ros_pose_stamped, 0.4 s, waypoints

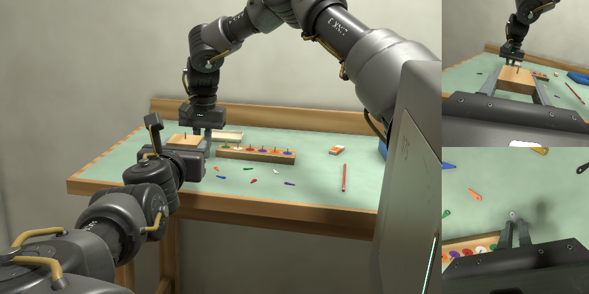R 504 -639 832, 0 -2 -100, 100 6 0, 13. L 465 -405 931, 10 -99 0, -99 -10 0, 59. Camera 204 319 1193, 24 -92 -32, -96 -26 3
right_pose: {position: {x: 0.5035, y: -0.6390, z: 0.8322}, orientation: {x: 0.687, y: 0.727, z: -0.007, w: 0.007}}
right_gripper: {position: 0.0131}
left_pose: {position: {x: 0.4646, y: -0.4048, z: 0.9310}, orientation: {x: 0.525, y: -0.474, z: 0.525, w: 0.474}}
left_gripper: {position: 0.0591}

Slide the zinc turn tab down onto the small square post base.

right_pose: {position: {x: 0.5031, y: -0.6385, z: 0.8308}, orientation: {x: 0.687, y: 0.727, z: -0.007, w: 0.007}}
right_gripper: {position: 0.0062}
left_pose: {position: {x: 0.4647, y: -0.4048, z: 0.9309}, orientation: {x: 0.525, y: -0.473, z: 0.525, w: 0.474}}
left_gripper: {position: 0.0470}
